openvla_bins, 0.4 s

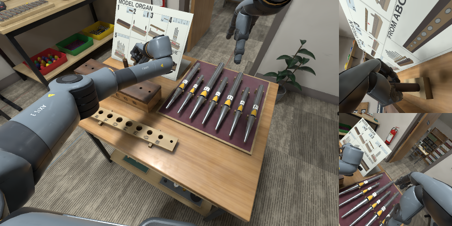R 176 -180 441, 0 62 79, 14 -78 61, 96, tips 17 -13 122, 29 106 124, 6 107 125, -18 107 121. L -160 -231 780, -64 49 59, 17 84 -51, 8, tips 17 -29 124, 25 -63 125, 6 -44 75, -13 -40 67. Base. Head 8 52. Camera 559, 0 -62 -79

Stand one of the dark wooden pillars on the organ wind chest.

128 128 128 128 128 128 255 128 128 128 128 128 128 128 128 128 128 128 128 128 127 126 128 128 128 0 129 119 126 127 137 125 128 128 124 128 128 124 128 128 128 128 128
